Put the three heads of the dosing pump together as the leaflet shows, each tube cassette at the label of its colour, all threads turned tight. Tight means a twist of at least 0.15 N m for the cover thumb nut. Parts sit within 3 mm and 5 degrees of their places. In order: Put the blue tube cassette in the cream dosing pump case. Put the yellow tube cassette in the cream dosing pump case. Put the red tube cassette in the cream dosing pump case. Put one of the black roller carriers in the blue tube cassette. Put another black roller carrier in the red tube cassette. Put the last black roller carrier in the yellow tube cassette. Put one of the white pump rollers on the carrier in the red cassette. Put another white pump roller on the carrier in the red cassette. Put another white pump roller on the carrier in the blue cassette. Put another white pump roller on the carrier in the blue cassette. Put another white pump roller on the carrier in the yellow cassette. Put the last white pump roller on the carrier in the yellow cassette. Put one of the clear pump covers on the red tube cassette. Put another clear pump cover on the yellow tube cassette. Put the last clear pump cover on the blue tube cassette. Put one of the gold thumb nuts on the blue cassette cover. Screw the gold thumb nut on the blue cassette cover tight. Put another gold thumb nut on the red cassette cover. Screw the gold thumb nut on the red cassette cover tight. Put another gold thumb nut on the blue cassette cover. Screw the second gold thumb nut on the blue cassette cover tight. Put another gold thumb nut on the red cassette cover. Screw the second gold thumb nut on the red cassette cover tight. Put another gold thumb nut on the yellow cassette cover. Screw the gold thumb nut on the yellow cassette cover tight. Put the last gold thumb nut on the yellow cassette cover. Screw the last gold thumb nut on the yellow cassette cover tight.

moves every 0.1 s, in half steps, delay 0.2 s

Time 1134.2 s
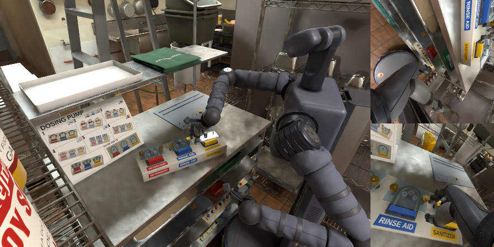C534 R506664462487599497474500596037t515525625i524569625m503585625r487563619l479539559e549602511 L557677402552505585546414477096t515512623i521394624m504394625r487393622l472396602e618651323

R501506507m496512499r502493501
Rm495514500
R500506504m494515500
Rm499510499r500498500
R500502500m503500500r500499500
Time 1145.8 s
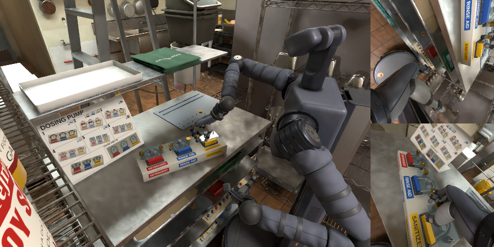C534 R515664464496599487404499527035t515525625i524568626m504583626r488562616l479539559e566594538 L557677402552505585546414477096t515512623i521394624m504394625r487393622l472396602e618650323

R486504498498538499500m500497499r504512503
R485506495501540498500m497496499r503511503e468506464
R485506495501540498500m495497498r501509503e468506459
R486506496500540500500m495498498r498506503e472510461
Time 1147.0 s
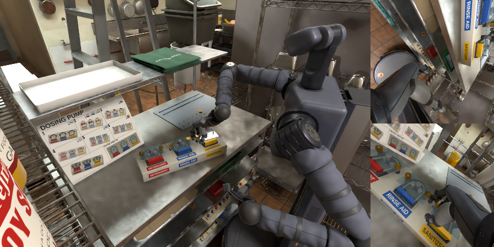C534 R510664462490599492435499576038t515525625i524568626m501589626r488558618l479539559e554598522 L557677402552505585546414477096t515512623i521394624m504394625r487393622l472396602e618650324

R489504499497532501500m501493499r502513503
R485504500498538499500m499493499r500512503
R484504501500540500500m499490498r497511502
R484504501500540500500m498487498r496511502e484512467
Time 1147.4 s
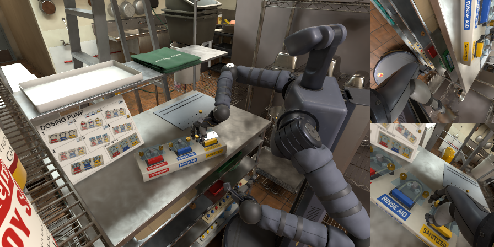C534 R509664462488599494451500587038t515525625i524568626m505589626r491561618l479539559e552601518 L558677402552505585546414477096t515512623i521394624m504394625r487393622l472396602e618650324

R488506503500536500500r495511502e488510473
R492504503499522502500r496513503
Rr498514504
R501504503498502499500r502514503
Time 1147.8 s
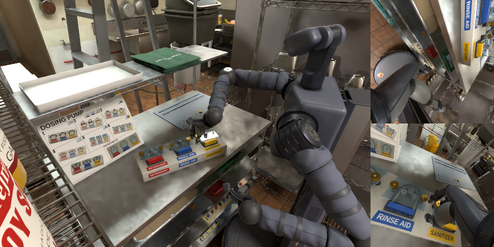C534 R506664463487599497473499596036t515525625i524568626m504584626r487562617l479539559e549603512 L557677402552505585546414477096t515512623i521394624m504394625r487393622l472396602e618650324

Rr503514503
R502504505r503514503
R500504504r504514503
Rm499503500r501497502
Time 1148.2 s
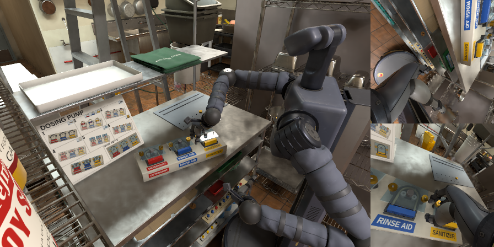C534 R507664463487599497474500597036t515525625i524568626m506584625r488563617l479539559e549603512 L557677402552505585546414477096t515512623i521394624m504394625r487393622l472396602e618650324

Rm499514500r499493501
Rm499515500r498493501
Rm499515500r498493501
Rm500515499r500493500
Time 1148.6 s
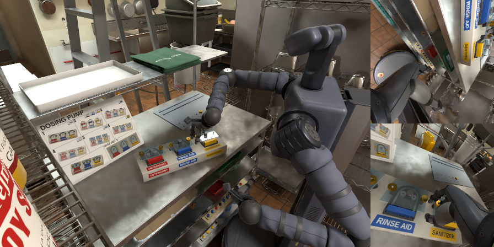C534 R506664463487599497474500597041t515525625i524568626m505594625r488557619l479539559e549603512 L557677402552505585546414477096t515512623i521394624m504394625r487393622l472396602e618650324

Rm501512499r500497501
Rm502503499r501501502
Rm502495500
Rm501495500
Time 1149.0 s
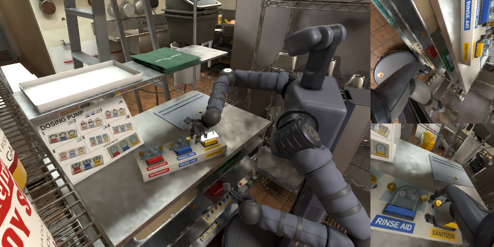C534 R506665463487599497474500597048t515525625i524568626m505608625r487552620l479539559e549603512 L557677402552505585546414477096t515512623i521394624m504394625r487393622l472396602e618650324

Rm501497500r500501501
hold
hold
R498484499r500501500e499474497 Le500502500
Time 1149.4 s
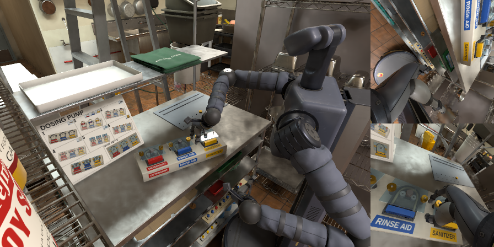C534 R506665463487599496474500597046t515525625i524568626m508603624r488554622l479539559e549603512 L557677402552505585546414477096t515512623i521394624m504394625r487393622l472396602e618650324

R498470499r499501499e499456497
R500476500e499466497 Le500502500
hold
Rr500500501
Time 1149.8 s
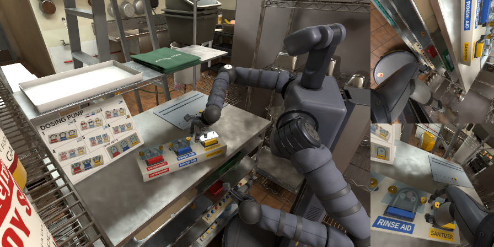C534 R506661463487599496474500597046t515525625i524568626m508603624r487555621l479539559e549597512 L557677402552505585546414477096t515512623i521394624m504394625r487393622l472396602e618650324

R500498500
Rm499494501r502488489
Rm499486501r504479460
R501500503500498500500m499487501r503488447
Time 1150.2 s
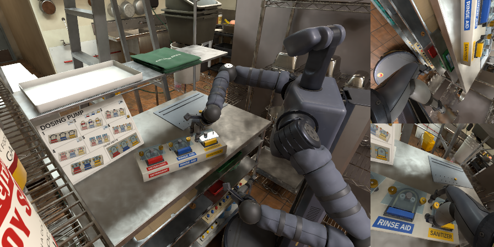C534 R506660463487599496474500597045t515525625i524568626m507602625r487552619l479539559e549597512 L557677402552505585546414477096t515512623i521394624m504394625r487393622l472396602e618650324

R503500512502490496500m499488500
R505502522504480491500m500488500
R506502525505474489500m500488500
R506500525505474489500m500488500
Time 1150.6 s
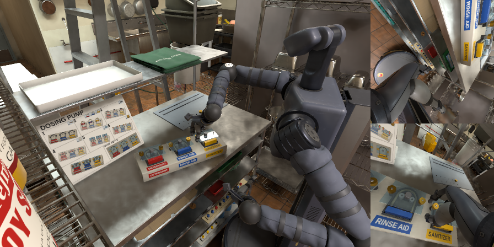C534 R507661465491600497467500594037t515525625i524568626m506585625r490540567l479539559e550596514 L557677402552505585546414477096t515512623i521394624m504394625r487393622l472396602e618650324

R504500524505474489500m500491500
R505500522505476489500t500507498i499497499m500499499r500500499
R504500515503486493500t499500500i500501500m500495500
R502502505501494498500t500498500i500501500
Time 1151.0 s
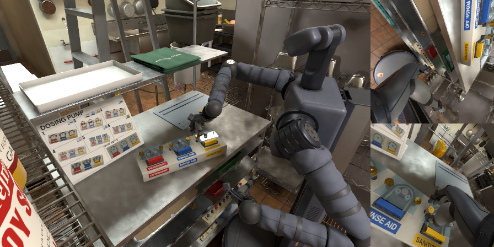C534 R509661471500600500448500585027t515528624i523567625m506574625r490540566l478539559e553594520 L557677402552505585546414477096t515512623i521394624m504394625r487393622l472396602e618650324

R500514500
R498526495
R488520473
R488508459e481504460
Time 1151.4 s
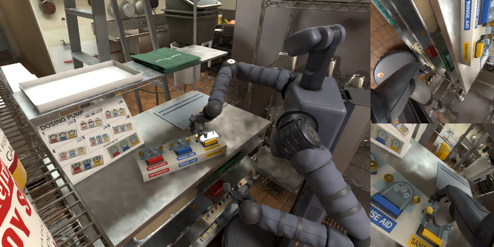C534 R508664470500600500447500585029t515525624i524569626m506569625r490540566l478539559e553595520 L557677402552505585546414477096t515512623i521394624m504394625r487393622l472396602e618650324

R525500489e499492497
R560498532
R542500563
R498500563m498491497
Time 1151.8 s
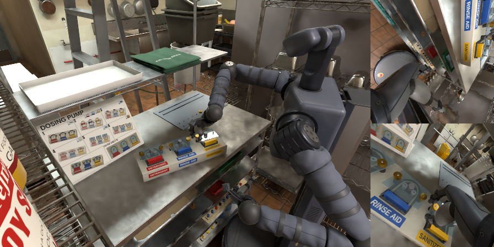C534 R513665470500600500446500584033t515524624i525573626m507572626r490540566l478539559e553595520 L556677402552505585546414477096t515512623i521394624m504394625r487393622l472396602e618650324

R448498518m500498499
R424502463
R456500434t505503500m500501501e465504436
R504498438t513509501e480496458
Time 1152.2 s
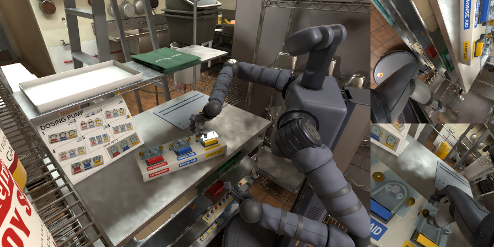C534 R504665471500600500447500585034t510519624i524569626m506568625r490540566l478539559e554596521 L558677403552505585546414477096t515512623i521394624m504394625r487393622l472396602e618650324

R559500487t503503500
R577498538499498502500t500501500
R541500565501484498500
R489502559499470497500m499494498
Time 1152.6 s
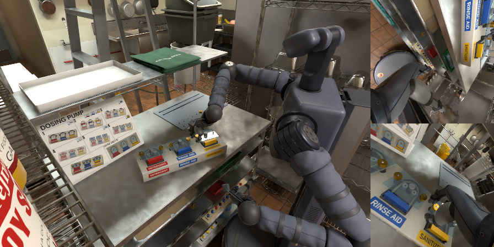C534 R513665471500600500445499583032t516525625i525573626m506571626r490540566l478539559e553595520 L557677402552505585546414477096t515512623i521394624m504394625r487393622l472396602e618651323

R445498505498464499500m500499499e509490513
R434500452500462500500e481494469
R474498431502460501500e481496469
R528500449502462501500t508508499e500494500
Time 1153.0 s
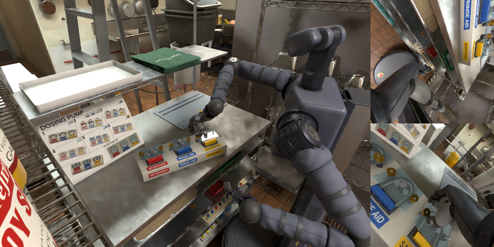C534 R505665472501600500426501568036t509518625i524569626m506569625r490540566l478539559e556593525 L558677403552505585546414477096t515512623i521394624m504394625r487393622l472396602e618650324

R557500511497462501500t502502500e537490554
R552500559497460501500i501495499e570486593
R505500566498460499500t499499500m500498500e565488578
R461500537498464499500e535494538
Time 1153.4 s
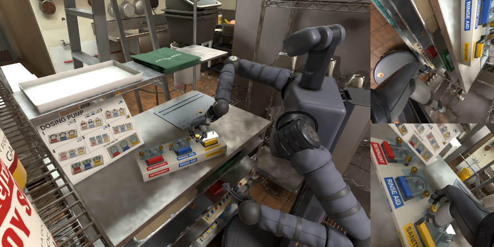C534 R513665474500600500408500540030t516525625i524571626m506570625r490540566l478539559e563591533 L557677402552505585546414477096t515512623i521394624m504394625r487393622l472396602e618651324

R466498493500478500500
R498498462
R512484464
R511472481497500501500t504502500
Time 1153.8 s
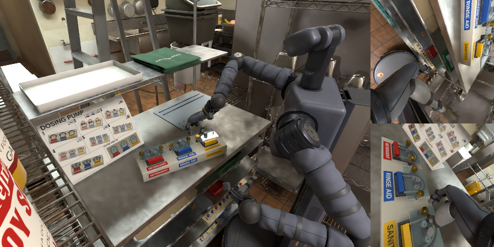C534 R508665473501600500404501527031t512523624i524569625m506569625r490540566l478539559e565590536 L557677402552505585546414477096t515512623i521394624m504394625r487393622l472396602e618650324

R526480477485500504500t501501500
R541492464474500508500
R530498472480500506500
hold
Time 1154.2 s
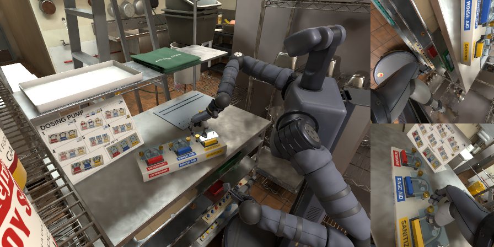C534 R513661466497599490404500526029t515525624i524569625m506569625r490540566l478539559e567591538 L557677402552505585546414477096t515512623i521394624m504394625r487393622l472396602e618651324

hold
hold
R500500500
hold
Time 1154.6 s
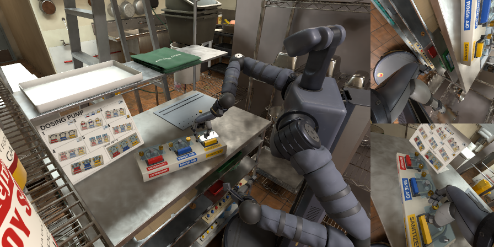C534 R514660465496599487404500527029t515525624i524569625m506569625r490540566l478539559e567592539 L557677402552505585546414477096t515512623i521394624m504394625r487393622l472396602e618651324

Rm498510500r499499505
Rm498512501r499501508
Rm498513501r499502508
Rm499513500r500502508
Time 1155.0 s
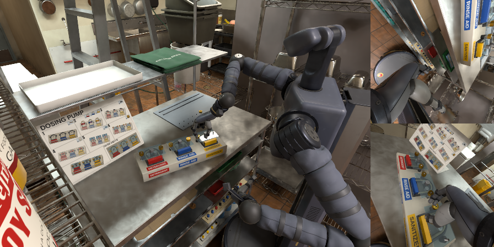C534 R515660465496599487404500527033t515525624i524569625m505577626r490539570l478539559e567592539 L557677402552505585546414477096t515512623i521394624m504394625r487393622l472396602e618651324

Rm500512500r500502507
Rm500512499r500501506
Rr500500505
Rr500499504
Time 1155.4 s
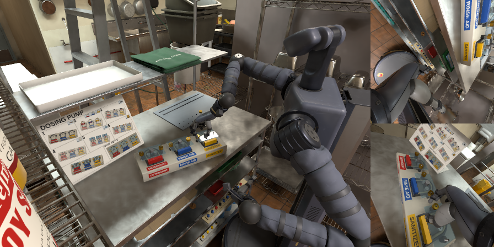C534 R515660465496599487404500527041t515525624i524569625m504594626r490542580l479539559e567592539 L557677402552505585546414477096t515512623i521394624m504394625r487393622l472396602e618650324

Rr500499504
Rr500499504
Rr500500504
Rr500500504
Rr500500504
Rr500499503
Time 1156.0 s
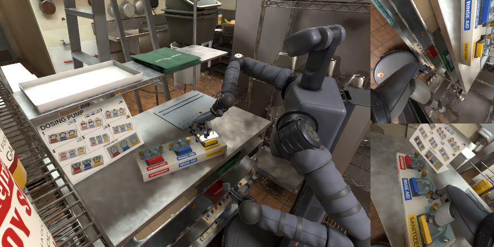C534 R515660465496599487404500527042t515525624i524569625m504596625r490541589l479539559e567592539 L557677402552505585546414477096t515512623i521394624m504394625r487393622l472396602e618651324

Rr500500504
Rr500500504
Rr500501505
Rr500501504
Rr500501504
Rr500501504
Rr500501504
Rr500501504
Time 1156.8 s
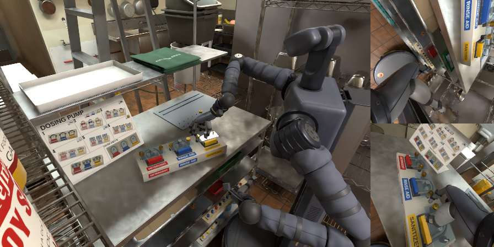C534 R515660465496599487404500527042t515525624i524569625m504596625r490541598l479539559e567592539 L557677402552505585546414477096t515512623i521394624m504394625r487393622l472396602e618651324

Rr500501504
Rr499501504
Rr500501504
Rr500501504
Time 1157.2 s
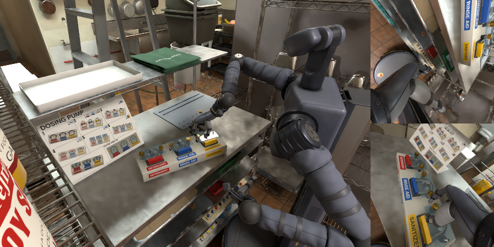C534 R515660465496599487404500527042t515525624i524569625m504596625r489543604l479539559e567592539 L557677402552505585546414477096t515512623i521394624m504394625r487393622l472396602e618651324

R500506500r500502504
R500516500r500502504e494504493
R501522498r500502504
R501518498r500502504
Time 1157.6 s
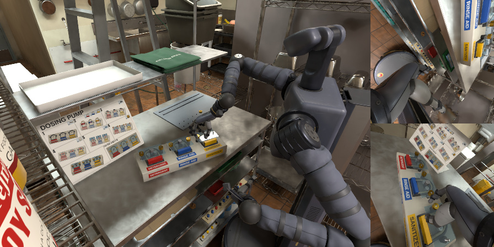C534 R515662465496599487404500527042t515525624i524569625m504596625r489545610l479539559e567593538 L557677402552505585546414477096t515512623i521394624m504394625r487393622l472396602e618650324

R502512501r499503504
Rr499503504
Rr499503504
Rr500503503
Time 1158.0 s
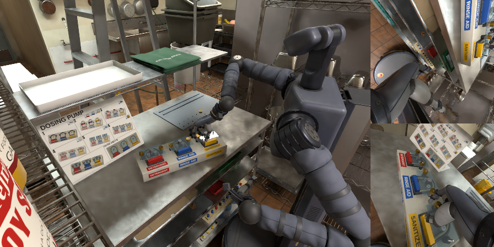C534 R515665465496599487404500527042t515525624i524569625m504596625r488548615l479539559e566594538 L557677402552505585546414477096t515512623i521394624m504394625r487393622l472396602e618650324

Rr500503503
Rr500503503
Rr499503503
Rm500487500r500510502
Rr501508500
Rr502507499
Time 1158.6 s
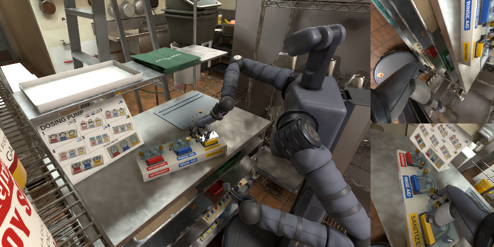C534 R515665465496599487404500527039t515525624i524569625m504589626r488554619l479539559e566594538 L557677402552505585546414477096t515512623i521394624m504394625r487393622l472396602e618650324

Rm500494499r502509501
Rm499492499r501512503
Rm499490499r499514505
R498502499m499489498r496514504
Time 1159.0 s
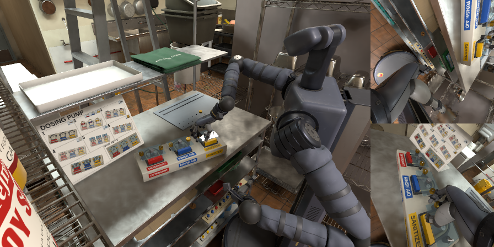C534 R515664465496599487404500527037t515525624i524569625m504585625r490557618l479539559e566594538 L557677402552505585546414477096t515512623i521394624m504394625r487393622l472396602e618650324

Rm499487498r495514504
Rr495514504
Rm499490498r495514504
R498504508m499493498r497514504
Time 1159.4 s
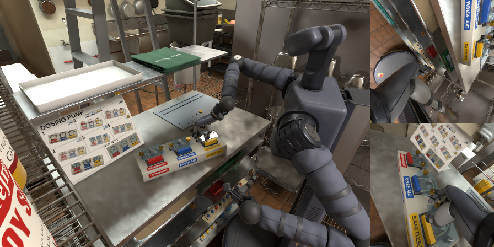C534 R515664464496599487404500526035t515525624i524569625m504580625r487558618l479539559e566594538 L557677402552505585546414477096t515512623i521394624m504394625r487393622l472396602e618650324

Rm499496498r500514504
Rm500499499r502515504
R497506507500510500500m500501499r502515504
R492506503500526500500m500502500r503514504
R487504499498538499500m498502500r503514504
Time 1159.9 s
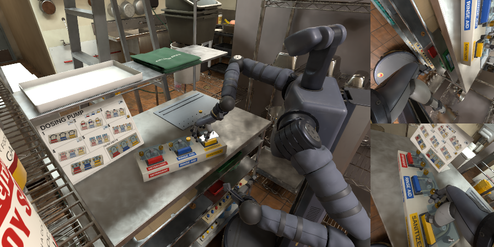C534 R515664464495599487404499529035t515525624i524569625m505582625r488560618l479539559e566594537 L558677402552505585546414477096t515512623i521394624m504394625r487393622l472396602e618650324

R486504498499540497500m496501501r502514504e470506464
R484506497500540500500m494500501r500514503e469502462
R483506499500540500500m494499501r498514504
R484506501500540500500m494499500r496514504
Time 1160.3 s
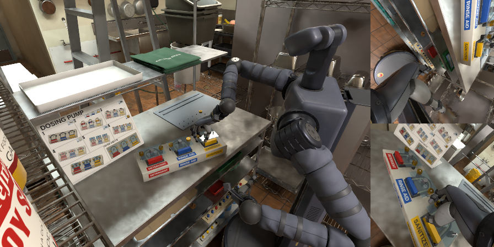C534 R514664463493599488414500551036t515525624i524569625m505584625r490561619l479539559e559595530 L557677402552505585546414477096t515512623i521394624m504394625r487393622l472396602e618650324

R485508504500540500500m495498499r495514503
R489508506498532499500m497499498r496514503
R495510511499518497500m498501498r498514503
Rm500503498r502513503
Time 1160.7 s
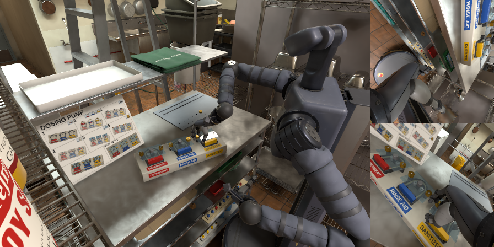C534 R510664461489599491433499574035t515525624i524569625m502582625r485564619l479539559e554598522 L557677402552505585546414477096t515512623i521394624m504394625r487393622l472396602e618650324

Rm501505500r503513503
R499508513m502507502r503512503
R495508511500510500500m501506502r504511503
R487508509500526500500m499505502r503510503
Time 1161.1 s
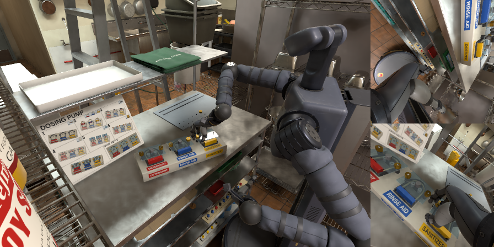C534 R511664461490599491435500576035t515525624i524569625m505581623r488565620l479539559e554598522 L558677402552505585546414477096t515512623i521394624m504394625r487393622l472396602e618650324

R482508510498536499500m496506502r501510503e486512474
R482508510498540499500m494506502r498509503e486510472 Le498502499
R484510510500540500500m494508502r495509503
R485510513498540499500m494510502r495508503
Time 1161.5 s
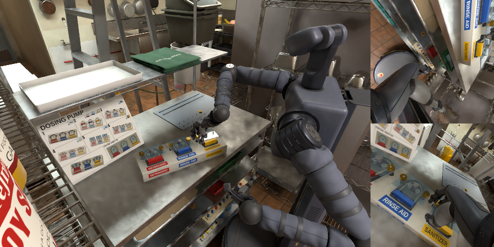C534 R509663461488599494450500587034t515525624i524569625m506580625r490565621l479539559e551600516 L557677402552505585546414477096t515512623i521394624m504394625r487393622l472396602e618650324

R491512516498532499500m493513501r494508503
R498512514498518499500m494515501r497508503
Rm496515501r500508503
Rm498515501r503508502
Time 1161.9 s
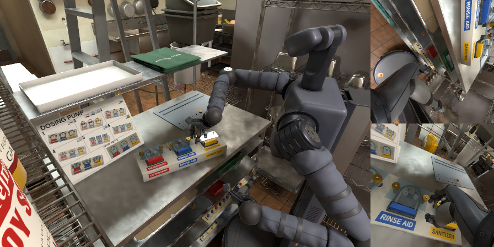C534 R506663461486599497473499596034t515525624i523568625m502579625r485566622l479539559e549602511 L557677402552505585546414477096t515512623i521394624m504394625r487393622l472396602e618650324

Rm500515501r504507502
Rm498515501r503493501
Rm496515501r501493501
Rm494515501
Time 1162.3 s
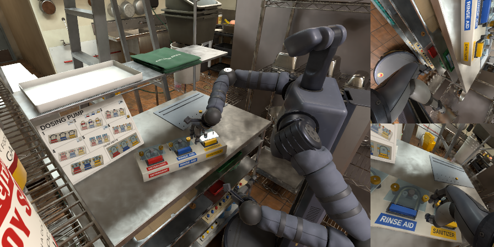C534 R506663461487599497474499596034t515525624i524569625m505580626r488567622l479539559e549602511 L557677402552505585546414477096t515512623i521394624m504394625r487393622l472396602e618650324

Rm493515501
Rm493515501
Rm493515501
hold
Rm494515501
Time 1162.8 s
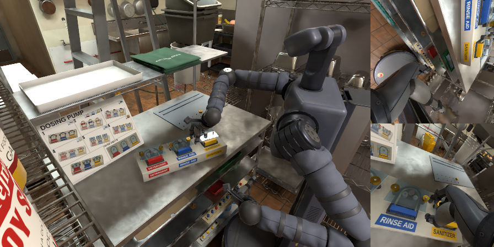C534 R506663461486599497473499596033t515525624i523568625m502578624r488560623l479539559e549602511 L557677402552505585546414477096t515512623i521394624m504394625r487393622l472396602e618650324

Rm495515501
hold
Rm496515501
Rm497515501
Rm498515501
R508512512499494497500
R508510510499478497500
R511510509498466499500
R512508508498462499500m497515501e515486531
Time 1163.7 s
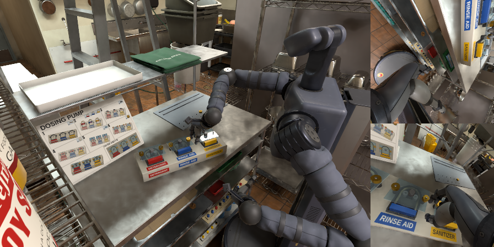C534 R506663461487599496466499594034t515525624i524568625m503579624r488560623l479539559e550602513 L557677402552505585546414477096t515512623i521394624m504394625r487393622l472396602e618650324

R513504506498462499500m498515499r500501501
R512504503498462499500m501508500r500500501
R512504503500460500500m502502500r500499501
R511504505500460500500m502496501r500498501
